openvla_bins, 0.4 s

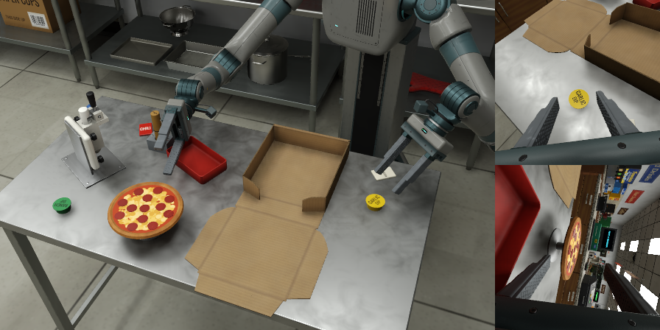R -227 -17 1417, -21 79 -57, -9 -60 -80, 100. L 364 36 1342, -57 75 34, -38 -61 70, 70. Base. Camera 1030, -5 -74 -67

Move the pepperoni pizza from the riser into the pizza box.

120 154 109 128 128 128 199 128 128 128 128 128 128 140 128 128 128
